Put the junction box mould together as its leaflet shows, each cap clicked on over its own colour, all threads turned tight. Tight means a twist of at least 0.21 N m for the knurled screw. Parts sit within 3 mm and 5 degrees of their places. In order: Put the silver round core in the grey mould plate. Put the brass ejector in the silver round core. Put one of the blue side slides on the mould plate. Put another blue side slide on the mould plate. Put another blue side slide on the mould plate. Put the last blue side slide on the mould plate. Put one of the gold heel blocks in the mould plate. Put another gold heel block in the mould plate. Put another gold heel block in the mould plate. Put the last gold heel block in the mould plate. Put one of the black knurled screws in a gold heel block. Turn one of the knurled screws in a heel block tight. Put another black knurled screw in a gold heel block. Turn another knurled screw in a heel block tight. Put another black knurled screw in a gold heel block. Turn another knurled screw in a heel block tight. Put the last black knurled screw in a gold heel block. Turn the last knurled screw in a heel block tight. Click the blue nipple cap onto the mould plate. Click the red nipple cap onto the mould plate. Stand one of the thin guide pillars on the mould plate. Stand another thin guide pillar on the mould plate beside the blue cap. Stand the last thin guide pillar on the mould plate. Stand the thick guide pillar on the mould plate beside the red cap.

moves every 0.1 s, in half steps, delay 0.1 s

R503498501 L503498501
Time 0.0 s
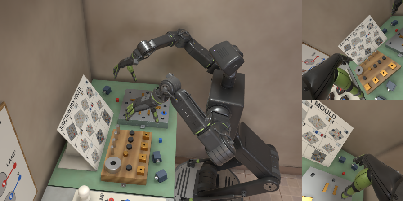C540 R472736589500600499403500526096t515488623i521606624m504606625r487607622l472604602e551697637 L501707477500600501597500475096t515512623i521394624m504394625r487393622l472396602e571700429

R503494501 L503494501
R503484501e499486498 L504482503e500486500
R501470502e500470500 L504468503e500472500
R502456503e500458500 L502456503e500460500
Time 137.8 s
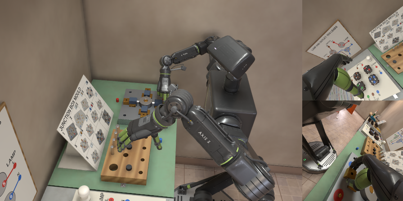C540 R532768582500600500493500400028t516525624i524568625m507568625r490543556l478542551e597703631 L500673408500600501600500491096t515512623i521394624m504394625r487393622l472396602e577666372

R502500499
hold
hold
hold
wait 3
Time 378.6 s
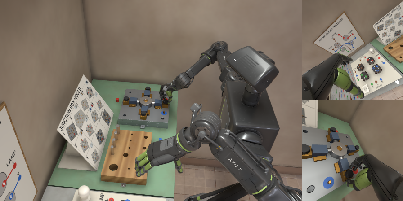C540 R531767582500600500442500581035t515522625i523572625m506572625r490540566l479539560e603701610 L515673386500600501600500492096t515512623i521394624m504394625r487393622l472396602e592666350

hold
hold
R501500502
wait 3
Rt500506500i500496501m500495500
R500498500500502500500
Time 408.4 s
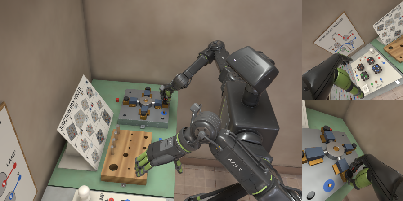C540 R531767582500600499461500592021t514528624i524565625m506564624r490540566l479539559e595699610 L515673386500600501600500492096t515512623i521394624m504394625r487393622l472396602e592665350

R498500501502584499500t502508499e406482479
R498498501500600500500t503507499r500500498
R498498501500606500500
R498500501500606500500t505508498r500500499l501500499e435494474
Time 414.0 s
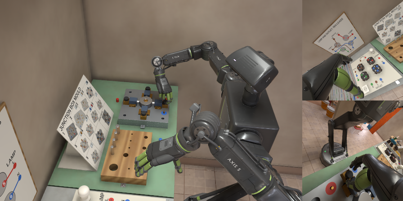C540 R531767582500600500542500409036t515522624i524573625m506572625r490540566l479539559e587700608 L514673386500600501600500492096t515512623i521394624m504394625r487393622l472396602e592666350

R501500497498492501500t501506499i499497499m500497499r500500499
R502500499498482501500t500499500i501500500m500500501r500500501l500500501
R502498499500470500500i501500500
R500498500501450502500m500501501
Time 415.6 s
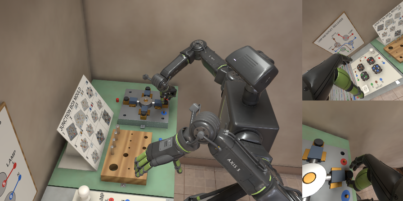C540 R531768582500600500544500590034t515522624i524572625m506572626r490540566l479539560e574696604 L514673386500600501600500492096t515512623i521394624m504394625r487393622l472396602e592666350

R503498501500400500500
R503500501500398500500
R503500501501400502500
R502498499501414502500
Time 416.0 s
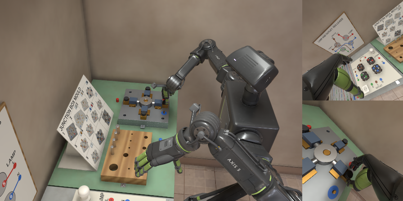C540 R531768582500600500471500596034t515522624i524572625m506572626r490540566l479539560e591698609 L514673386500600501600500492096t515512623i521394624m504394625r487393622l472396602e592666350

R500498500500432500500
R498498501500460500500
hold
R500500500
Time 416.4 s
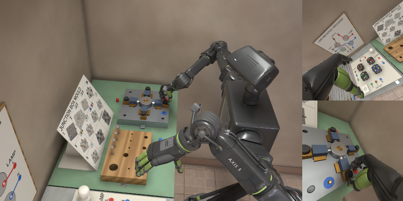C540 R531767582500600500441500581034t515522624i524572625m506572626r490540566l479539560e602700610 L515673386500600501600500492096t515512623i521394624m504394625r487393622l472396602e592666350

hold
R501500502
hold
Rt500505500i500496500m500494499
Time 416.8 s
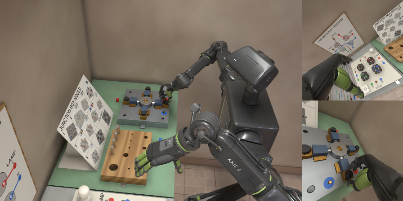C540 R531767582500600500441500581034t515522624i524572625m506572626r490540566l479539560e602700610 L514673386500600501600500492096t515512623i521394624m504394625r487393622l472396602e592666350

R500498500500502500500
R500498500500504500500i500496500m500494500
R500500500500506500500t500504500i500496500m500495500
R500500500500512500500t500504500i500496500m500497500
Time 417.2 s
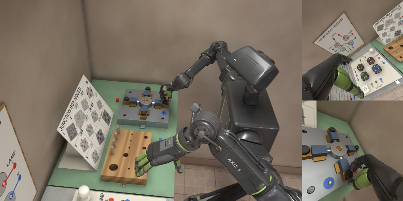C540 R531767582500600500443500582024t515527624i524567625m506565625r490540566l479539560e602700610 L514673386500600501600500492096t515512623i521394624m504394625r487393622l472396602e592666350

R500498500500520500500t500500499i499500500m500499500
R500498500500534500500t501506498i499499499m500497498r500500499l500500499
R500500500500554500500r500501498l500500498e435484491
R500500500500574500500t501506499i500497500m500497499
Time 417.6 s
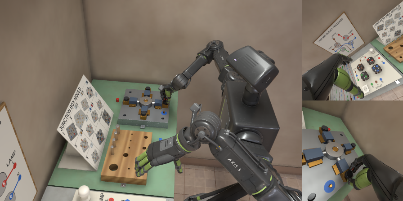C540 R531767582500600500461500592019t515530623i523565625m506563624r490540565l479539559e596699610 L515673386500600501600500492096t515512623i521394624m504394625r487393622l472396602e592666350

R500498500500592500500i500497500r500500498l500501498
R500500500500604500500i500498500e415486475
R498500501499606498500t502503500m500498500r500500499
R498500501499606498500i500499500
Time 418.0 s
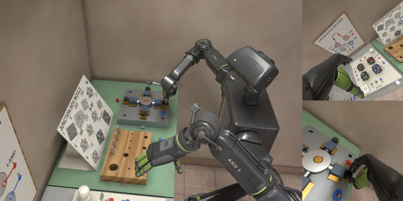C540 R531767582499600500538501593013t514534623i523563625m506561625r490540563l478540557e576696605 L514673386500600501600500492096t515512623i521394624m504394625r487393622l472396602e592666350

R500502500499608498500t502502500i500499500
R500502500500608500500t502503500i500498500m500497499r500500499l501500499
R498502501500608500500t503504499m500496498r500501498l501500498e487502493
R499502503498606501500t503505498i499498499r500500497
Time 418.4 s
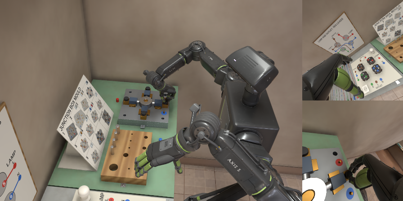C540 R531767581500600500588500547011t513535623i524562625m506561625r490541562l479540556e570697602 L514673386500600501600500492096t515512623i521394624m504394625r487393622l472396602e592666350

R499502503498606501500t504506498r500500497l500500498
R501502502498608501500t503503500i499500500m500496499r500500497l500500498
R501502502498608501500l500501498
R501502502498608501500t503503499i500501500r500501498l500501498
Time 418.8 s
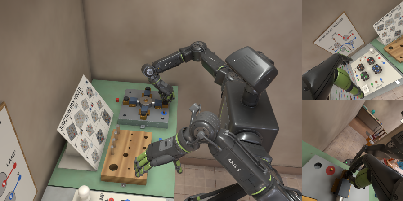C540 R531767582500600501596500471011t513535623i523560624m507562625r490541559l479540554e572699603 L514673386500600501600500492096t515512623i521394624m504394625r487393622l472396602e592666350

R502502503498608501500t503501500m499497499l500501498
R502502503498608501500t502499500i501503501m499499499r499501499e573502523
R503502505498608501500t502498500r499501500l500500501
R504502503498600501500r500500501
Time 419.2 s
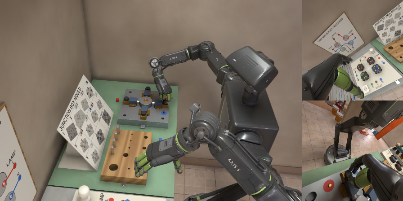C540 R531767582500600500537500407012t513534623i523562625m506561625r490542557l478541552e588700608 L514673386500600501600500492096t515512623i521394624m504394625r487393622l472396602e592666350

R504502503498584501500t502499500r500500502l501499502
R504500503498556501500t503505499i500497499m500496499r500500501l501500501
R504500503498526501500t503508499i499496499m500495499r500501499l500500499
Rt503509498r500501498l500501498
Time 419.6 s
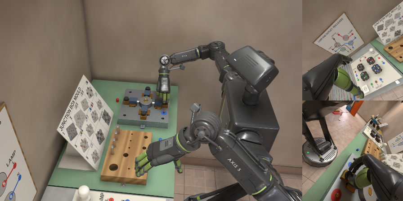C540 R531767582500600500495500400012t513534623i523560624m506562625r490542559l479541553e599701610 L515673386500600501600500492096t515512623i521394624m504394625r487393622l472396602e592666350

Rt503507498r500501498
Rt502504499i500501500m500496498
Rt502503499m500497498
Rt502496500i501506501m500503499r500499502l500499501
R503500501501498502500t502489501i501511501m500509500r500498506l501498505
R503498501501494502500t502486502i501511501m500511501r500498508l501498507
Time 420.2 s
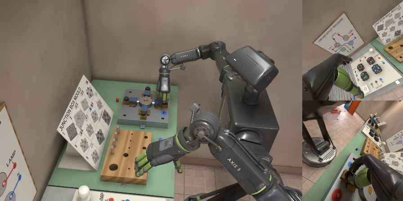C540 R531767582500600499495499400014t514534623i523563625m506563624r490542558l478541552e600701610 L514673386500600501600500492096t515512623i521394624m504394625r487393622l472396602e592666350

R500498500500486500500t501486502
R500498500500476500500t500494500r500499503l500500503
R500498500500476500500t500499500r500500502
R500498500500484500500r500500501l500500501
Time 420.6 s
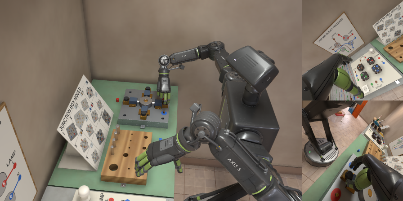C540 R531767582500600500508500400038t515520624i524572625m506573626r490540565l479539559e596701610 L514673386500600501600500492096t515512623i521394624m504394625r487393622l472396602e592666350

R499498498500478500500
R500498500502462499500
R502498499502458499500
R500498500500468500500
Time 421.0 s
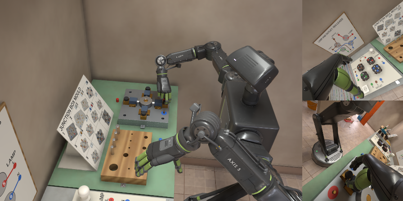C540 R531767582500600500529500404037t515521624i524572625m506573626r490540566l479539560e590701609 L514673386500600501600500492096t515512623i521394624m504394625r487393622l472396602e592666350

R500498500500480500500
R502498499500490500500
R502498499501496502500
hold
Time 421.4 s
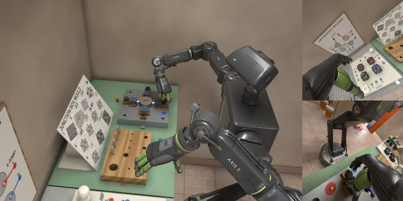C540 R531767582500600500542500409037t515521624i524572625m506573626r490540566l479539560e588701608 L514673386500600501600500492096t515512623i521394624m504394625r487393622l472396602e592666350

R503498501500500500500
Re497492499 Le501500502
hold
R499498498
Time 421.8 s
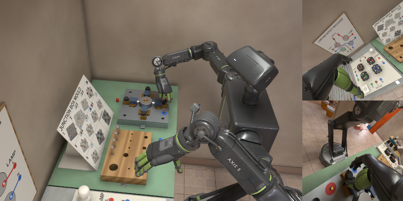C540 R531767582500600500542500409037t515521624i524572625m506573626r490540566l479539560e588700608 L514673386500600501600500492096t515512623i521394624m504394625r487393622l472396602e592666350

hold
hold
hold
R501506502
R501514502
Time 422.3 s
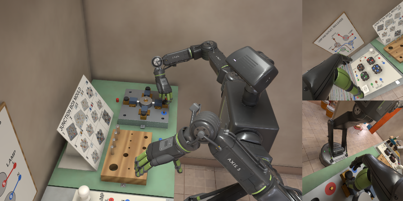C540 R531767582500600500542500409037t515521624i524572625m506573626r490540566l479539560e587700608 L514673386500600501600500492096t515512623i521394624m504394625r487393622l472396602e592666350

R502512499
hold
hold
hold
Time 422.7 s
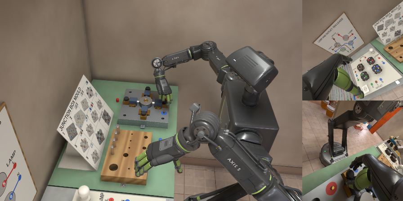C540 R531769582500600500542500409037t515521624i524572625m506573626r490540566l479539560e587700608 L514673386500600501600500492096t515512623i521394624m504394625r487393622l472396602e592666350

Rt500512500i500488500m500488500
R500498500
Rt500512500i500489500m500488500
R500498500502502499500t500506498i499498499m500499498r500500499
Rt501517494i498494497m500494496r500500497l500500497
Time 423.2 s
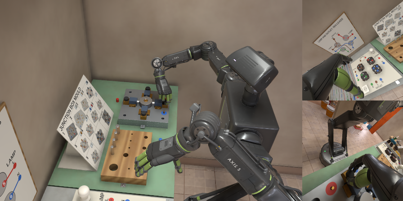C540 R531769582500600500542500409021t515527626i525564626m506564627r490540566l479539560e587700608 L514673386500600501600500492096t515512623i521394624m504394625r487393622l472396602e592666350

R500500500500502500500t503528489i497488495m500489493
R502498499498506501500t503529488i498486495m499487494r500500497l501500497
R502496499500512500500t503531487i498483494m499484493r500500497l501501498
R502496499500528500500r500500497l501501498
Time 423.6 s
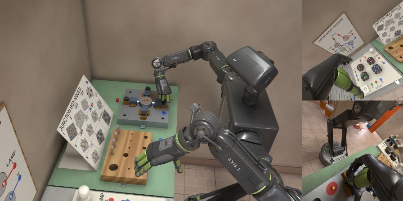C540 R531770582500600500538500408019t515530624i524564625m506564625r490540562l479539556e588700608 L514673386500600501600500492096t515512623i521394624m504394625r487393622l472396602e592666350

R501496497501546502500i497483494r500500497l500500498
R501496497501558502500t505531487r500500497l500500498
R501498497498564501500
R499498498498566501500t508531487r500501498l500501498
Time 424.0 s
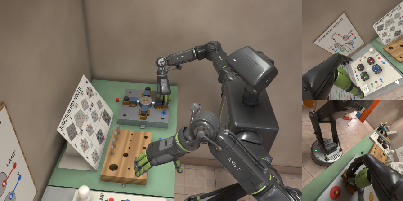C540 R531770582500600501504501400018t511530624i525563625m506564625r490540559l479540554e598701610 L514673386500600501600500491096t515512623i521394624m504394625r487393622l472396602e592666350

R499496498500564500500
R499496498500552500500t511531487r500501498l500501498
R497496499499538503500
R497496499501522502500t514531487i496486495m499483493r499501499l500501499
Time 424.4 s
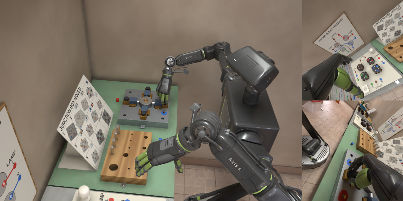C540 R532769582500600500463500407018t508530624i525561625m506565625r490541557l478541551e608702610 L515673386500600501600500492096t515512623i521394624m504394625r487393622l472396602e592666350

hold
R496498500500502500500t517532487r499502499
hold
Rt518532486
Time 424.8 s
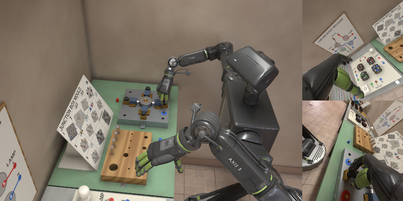C540 R532769582500600500458500409018t508530624i524561625m505564625r490543556l478542551e609702610 L515673386500600501600500492096t515512623i521394624m504394625r487393622l472396602e592666350

Rt514525491i497490496m500487495
Rt505509498i499496499m500495498
R496498500501500502500t500499500i500501500m500501500
R496498500501496502500t500497500i500503500m500503500
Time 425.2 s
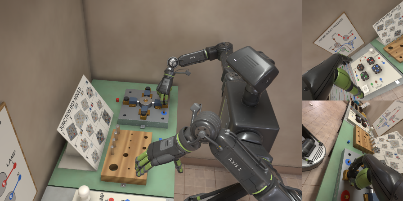C540 R532769582500600500458500409020t507528624i525562625m506565625r490543556l478542551e609702610 L515673386500600501600500492096t515512623i521394624m504394625r487393622l472396602e592666350

R497498502500492500500t500496500i500505500m499506500
R497498502502486499500t504491500i500510500m500511500r500500503l500498504
R498500501502478499500t506493500i499509500m500512500r500498506l500499503
R499500498500464500500t506497500i499505500m500512501r501496505l501498505
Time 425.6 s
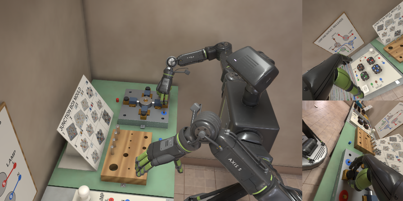C540 R531769582499600500467500406037t511520624i524572625m506574625r490542559l478541553e607701610 L515673386500600501600500492096t515512623i521394624m504394625r487393622l472396602e592666350

R500502500500448500500m501502500r500498505l500500503
R500500500502434499500i500499500m501496500r500501503l500500503
R500498500502426499500m500494500r500501503l500500502
R502498499500426500500r500500502e433492492 Le500500500
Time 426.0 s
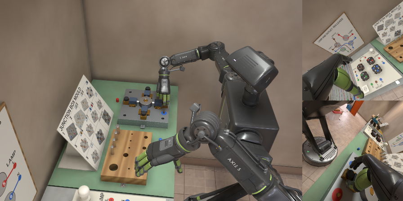C540 R531769582499600500513501401037t514521624i524572625m506574625r490541564l478540557e595701609 L514673386500600501600500492096t515512623i521394624m504394625r487393622l472396602e592666350

R502498499500436500500l501500501
R500496500502462499500r500499501l501500501
Rr500500501
R503500501500498500500l500499501
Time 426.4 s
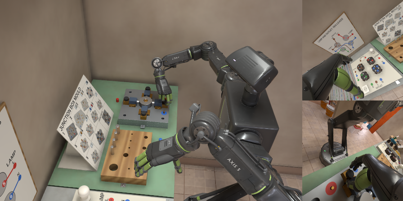C540 R531769582500600500542501409036t514521624i524572625m506572625r490540566l479540559e587700608 L514673386500600501600500492096t515512623i521394624m504394625r487393622l472396602e592666350

hold
Rt501501500
Rt501505500i500495500m500495500
Rt501511500i500489500m500489500
Rt500511500i500489500m500489500
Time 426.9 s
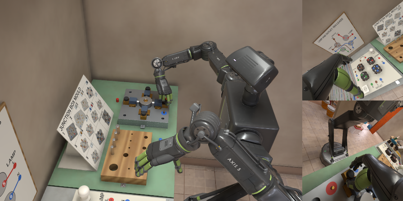C540 R531769582500600500542500409034t515522624i524571625m506571625r490540566l478539559e587700608 L514673386500600501600500492096t515512623i521394624m504394625r487393622l472396602e592666350

R502498499500502500500t500510500i500495500m500495500
Rt500504499i499498499m500498499
R500498500500502500500t502517494i498492497m500493496r500500498l501500498
R500500500500502500500t503528489i497486495m500487494r500500497
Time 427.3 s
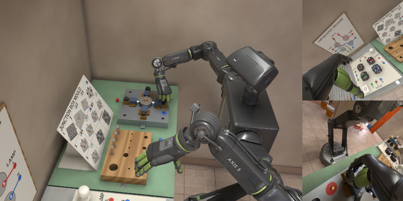C540 R531769582500600500541500409022t515527625i524564626m506564626r490540566l478539559e587700608 L514673386500600501600500492096t515512623i521394624m504394625r487393622l472396602e592666350

R500498500500506500500t503530487i498485494m499486493r500500497l501501497
R502498499500512500500t503531487i498483494m499484493r500500497
R502498499500528500500r500500497l500500498
R501496497500546500500t504530488r500500497l500500498
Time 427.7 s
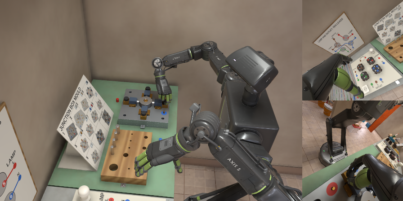C540 R531770582500600500535500406019t514529624i525563625m506564625r490540562l479540556e590701609 L514673386500600501600500492096t515512623i521394624m504394625r487393622l472396602e592666350

R499498498500558500500t506530488r500500497l500500498
R499498498500564500500
R499496498501566502500t510530488i496486495m499483493r500501497l500501498
R497496499499564503500t513530488l500501498
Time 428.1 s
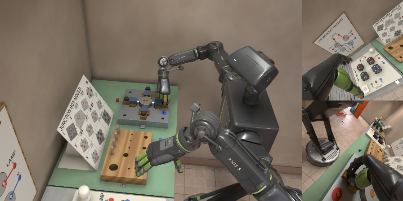C540 R532770582501600500492501400017t507530623i526560624m506564625r490540559l479540554e601701610 L515673386500600501600500491096t515512623i521394624m504394625r487393622l472396602e592666350

R496496500499554503500t517530488m499482492l500501498
R496496500501540502500
R496496500501522502500t520531488r500501499l500501499
Rt522531487
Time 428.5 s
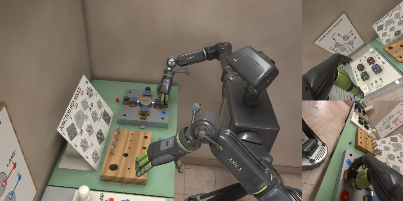C540 R532770582500600500460500408016t504531623i525559624m505564625r490541557l478541551e609702610 L515673386500600501600500492096t515512623i521394624m504394625r487393622l472396602e592666350

R494496501500504500500
Rt524532487r499502499
Rt515524492i497491497m500486494r499501500
Rt507508499i499497499m500495498r500499500
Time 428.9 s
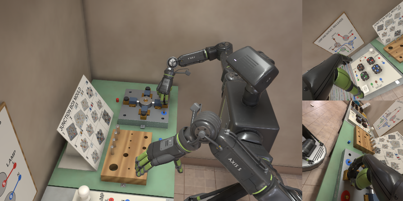C540 R532770582501600500459500409016t504531623i525559624m505565625r490543556l478542551e609702610 L515673386500600501600500492096t515512623i521394624m504394625r487393622l472396602e592666350

Rt500499500i500501500m500501500
Rt500497500i500503500m500503500
R497496502t501495500i500505500m499505500
Rt507491501i500510500m500511500r500499502l501498504
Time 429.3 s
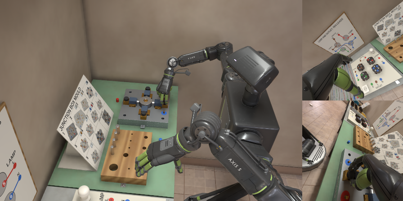C540 R532769582500600500458500409022t504527623i526563625m506566625r490541556l478542551e609702610 L515673386500600501600500492096t515512623i521394624m504394625r487393622l472396602e592666350

R497494502t509493501i499510500m500511500r500499506l500499503
R498480501t508497501i498506501m501511501r500499505l500498505
R498466501m501505501l500499503
R500472500t503501500m500497500r500501504l500500503
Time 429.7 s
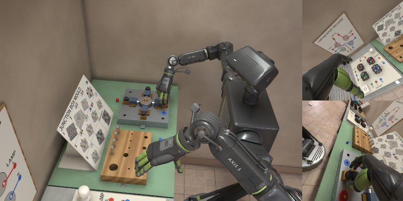C540 R531765582500600500458500409039t513521624i524572626m506578625r490540561l478540556e610701610 L514673386500600501600500492096t515512623i521394624m504394625r487393622l472396602e592666350

R502488499m500495500l501500502
hold
Rm500498500r500500502l500500501
R501496497t500499501i500499500l500499502
R497484483500498500500t501506499i500496499m500497499r500499500l500500501
